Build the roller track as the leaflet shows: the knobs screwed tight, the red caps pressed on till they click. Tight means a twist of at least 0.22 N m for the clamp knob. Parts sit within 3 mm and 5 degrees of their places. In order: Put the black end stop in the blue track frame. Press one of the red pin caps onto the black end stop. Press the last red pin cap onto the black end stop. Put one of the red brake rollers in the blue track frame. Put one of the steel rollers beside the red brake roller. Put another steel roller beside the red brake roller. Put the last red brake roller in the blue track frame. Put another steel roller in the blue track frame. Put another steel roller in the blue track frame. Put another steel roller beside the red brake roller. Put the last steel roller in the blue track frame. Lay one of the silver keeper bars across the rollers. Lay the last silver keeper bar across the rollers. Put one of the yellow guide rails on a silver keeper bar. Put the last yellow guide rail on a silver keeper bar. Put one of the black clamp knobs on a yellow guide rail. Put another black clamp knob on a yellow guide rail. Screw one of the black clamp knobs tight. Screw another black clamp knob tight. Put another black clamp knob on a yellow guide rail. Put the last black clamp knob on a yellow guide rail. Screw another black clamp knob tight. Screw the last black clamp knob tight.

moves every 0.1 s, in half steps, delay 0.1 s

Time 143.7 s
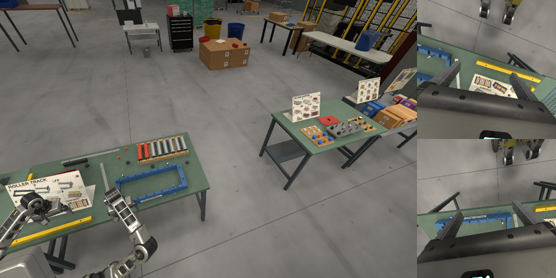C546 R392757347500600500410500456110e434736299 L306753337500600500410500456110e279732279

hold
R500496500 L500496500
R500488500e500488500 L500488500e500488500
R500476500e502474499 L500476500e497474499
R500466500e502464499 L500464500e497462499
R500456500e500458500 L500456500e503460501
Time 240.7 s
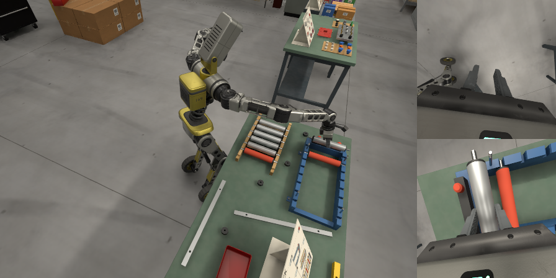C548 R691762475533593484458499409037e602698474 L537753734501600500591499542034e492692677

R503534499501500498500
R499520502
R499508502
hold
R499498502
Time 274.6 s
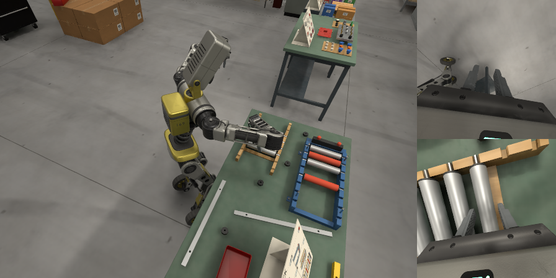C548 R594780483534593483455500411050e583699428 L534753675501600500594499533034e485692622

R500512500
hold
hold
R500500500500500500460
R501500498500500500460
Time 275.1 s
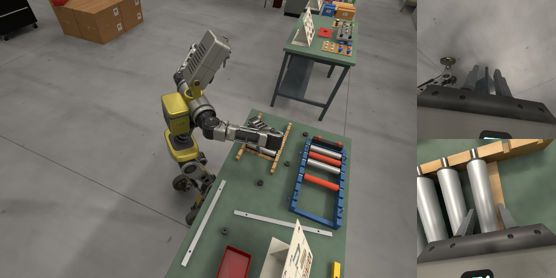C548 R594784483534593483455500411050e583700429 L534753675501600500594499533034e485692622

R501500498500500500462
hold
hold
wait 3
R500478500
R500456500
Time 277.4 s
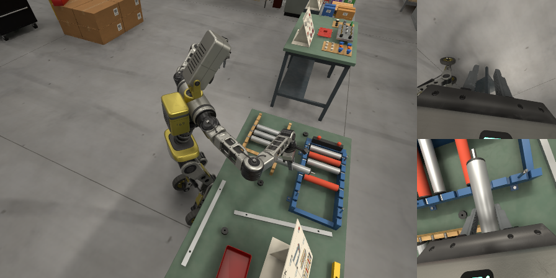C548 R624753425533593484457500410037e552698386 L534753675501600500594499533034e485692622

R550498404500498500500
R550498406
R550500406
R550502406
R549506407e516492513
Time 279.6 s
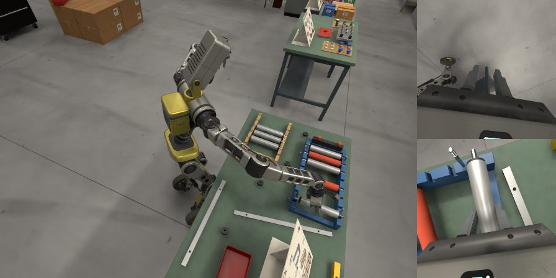C548 R647773379534593484458500409037e560701392 L534753675501600500594499533034e485692622

R499524502
R500520500
R500514500
R500506500
hold
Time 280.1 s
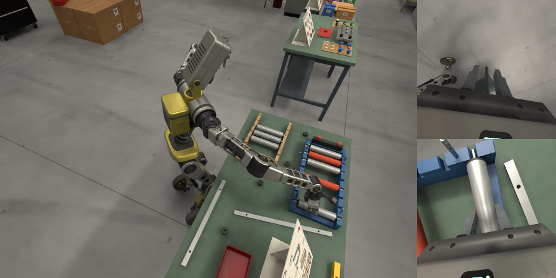C548 R647779379535592484458500409037e561702393 L534753675501600500594499533034e485692622

hold
R498504499500500500514
R498504499500500500510
hold
hold
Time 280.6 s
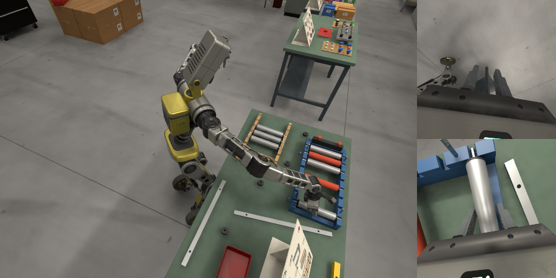C548 R647779379535592484458500409047e561702393 L534753675501600500594499533034e485692622

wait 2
R500478500
R499458502500498500500
R497448514500490500500
R491446529500480500503
R483456554500462500500
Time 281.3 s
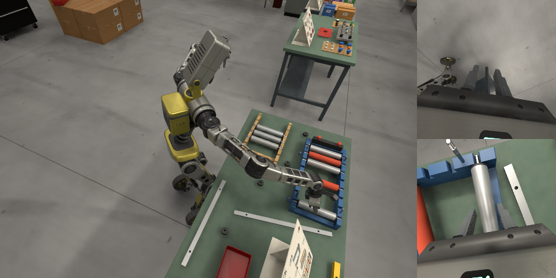C548 R647772380535592485461500408047e558700391 L534753675501600500594499533034e485692622

R475472576500446500500
R468486593501434503500
R466494605501426503500
R462496608502422501500
R460496607502422501500
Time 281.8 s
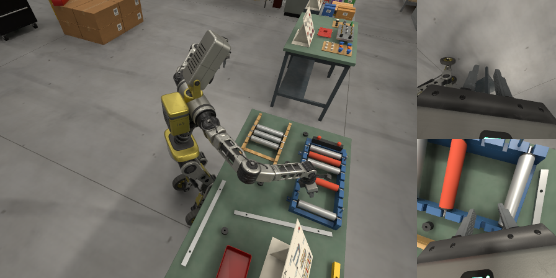C548 R639764405537593508521500402050e548701384 L534753675501600500594499533034e485692622

R460496609500422500500
R458496608500422500500
R456496607501422503500
R457496605501422503500e531486521 Le500502500
R457496604502422501500e537484525
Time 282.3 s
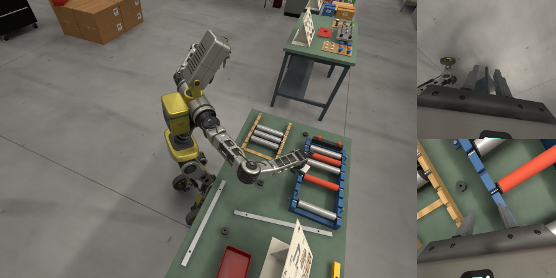C548 R628763432524593529578500437050e550701385 L534753675501600500594499533034e485692622

R457494604500422500500e541484531
R456496603500422500500e546486537
R454496600502422501500e551486546
R455496598502422501500e555484556
R457494599500422500500
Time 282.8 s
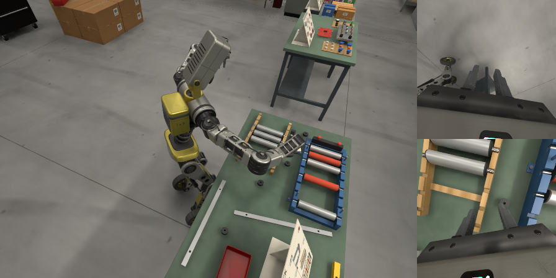C548 R614762463494593537599500515050e566695398 L534753675501600500594499533034e484692623

R458494597500424500500
R457496595500424500500
R459498589500428500500
R464502581500434500500
R473508563502448501500
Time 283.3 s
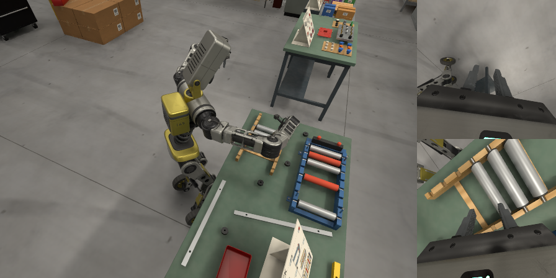C548 R603761489472593524564500577050e580694420 L534753675501600500594499533034e484692623

R481510542502466501500
R490512520500482500500
R497510507
hold
hold
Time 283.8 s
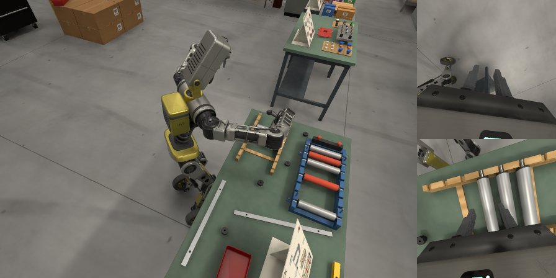C548 R599763497466593517545500589050e582696428 L534753675501600500594499533034e484692623

hold
R503520499e502504505
R503542499e503512508
R502556501e505524510
R502560501e503526510
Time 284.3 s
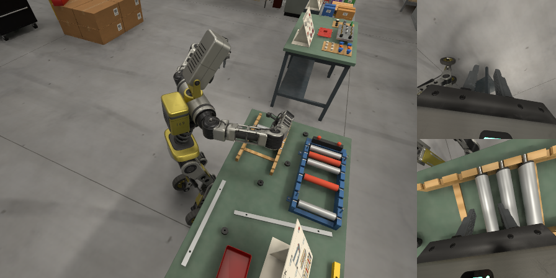C548 R599771497466593517545500589050e583698429 L534753675501600500594499533034e485692623

R500558500
R500548500
R500534500
R500524500
R500512500
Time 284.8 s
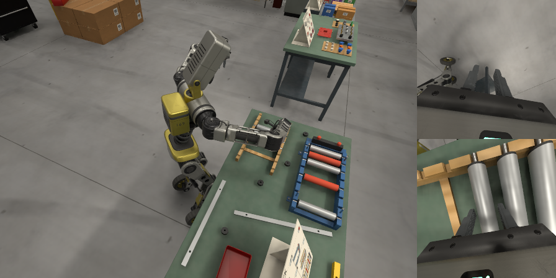C548 R599783497466593517545500589050e583703431 L534753675501600500594499533034e484692623

hold
hold
R500500500500500500460
R500500500500500500460
R500500500500500500460
hold
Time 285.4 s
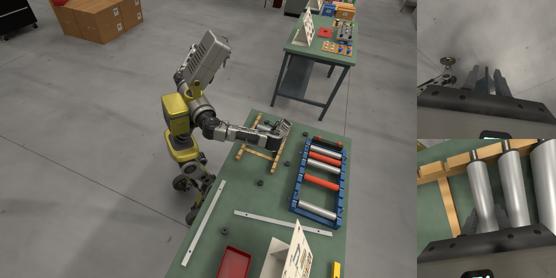C548 R599783497466593517545500589037e583704431 L534753675501600500594499533034e484692622

hold
hold
R502480501
R502458501
R503440497500504500500
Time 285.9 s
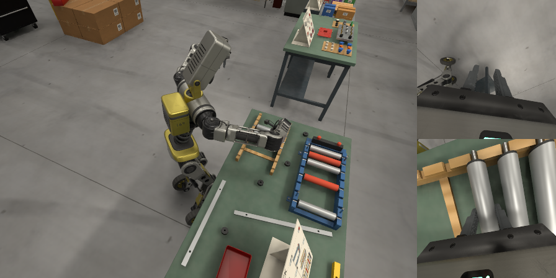C548 R600781497467593517545500589037e583704431 L534753675501600500594499533034e484692623

R504436489500510500500
R513446477500520500500
R520462465500532500500
R527476453502542501500e477484444
R530486445500550500500e475490443
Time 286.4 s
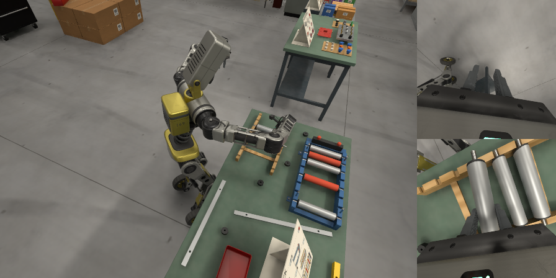C548 R604767490472593525565499576037e579696419 L534753675501600500594499533034e484692623

R531490441499554502500e472494444
R533492442500554500500
R533492442500552500500
R534490440500552500500
R534490440500554500500
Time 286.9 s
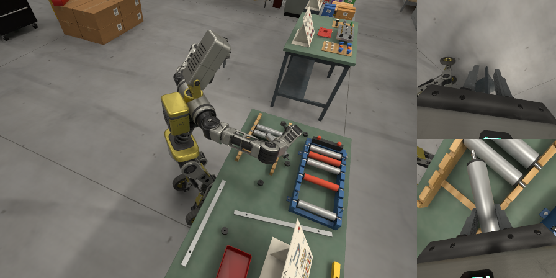C548 R613765473487593536594500533037e571696404 L534753675501600500594499533034e484692623

R534492440500554500500
R535492438500552500500
R535490438500552500500
R535490438500554500500
R535492438498554499500
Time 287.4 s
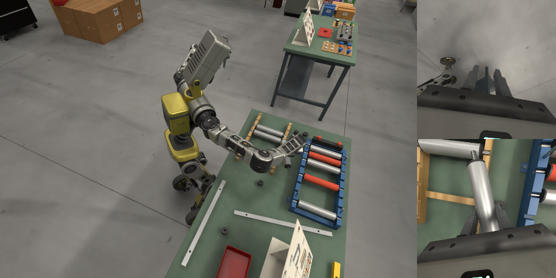C548 R623763456507593537598500481037e562697395 L534753675501600500594499533034e484692623

R535492437498552499500
R534490436500552500500
R534490436500554500500
R534490436500554500500
R534490436501554498500
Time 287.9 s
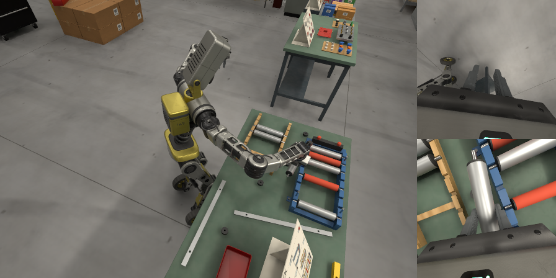C548 R632761440522593530579500439037e557698390 L534753675501600500594499533034e484692623

R532490435501552498500e488496493
R532490435500552500500e496492499
R532492435498554499500
R532492435498554499500
R530490434500554500500
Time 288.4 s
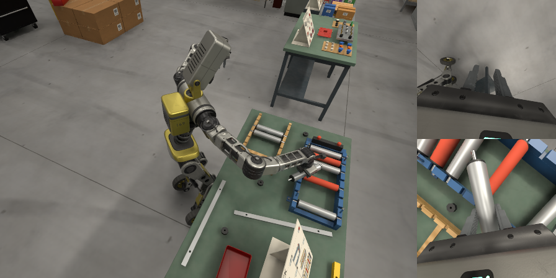C548 R642759420535593513533500406037e555697389 L534753675501600500594499533034e484692623

R530490434500552500500
R530490434500552500500
R530490434498554499500
R527492436498554499500
R525498441500548500500
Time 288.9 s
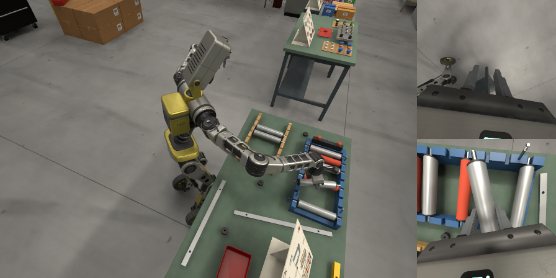C548 R650757403537593495487500401037e558696391 L534753675501600500594499533034e484692623

R522506449500540500500
R515520463498530499500
R509532478499518497500
R504536491501508498500
R501532498500502500500
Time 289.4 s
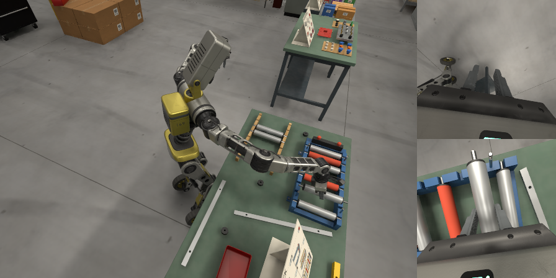C548 R654764392534593485458501409037e565698397 L534753675501600500594499533034e484692623

R500520500
R497508501
R497502501
hold
hold
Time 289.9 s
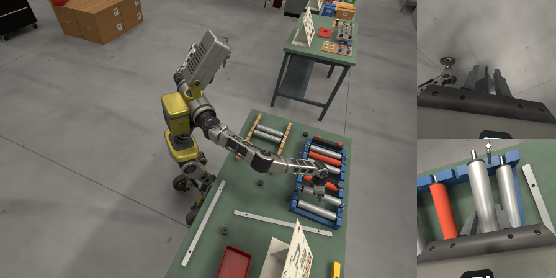C548 R654768392534593484458500409037e565699398 L534753675501600500594499533034e484692623

hold
R500508500e505498504
R502520501e510502508
R501528503e508508507
R499530502e508508507
R498528499
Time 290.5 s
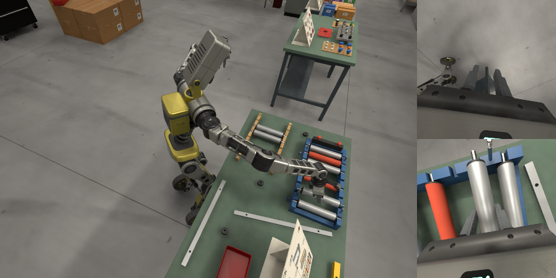C548 R654772393534593485458500409037e567699399 L534753675501600500594499533034e484692623

R498524499
R500520500
R500514500
hold
R499500502
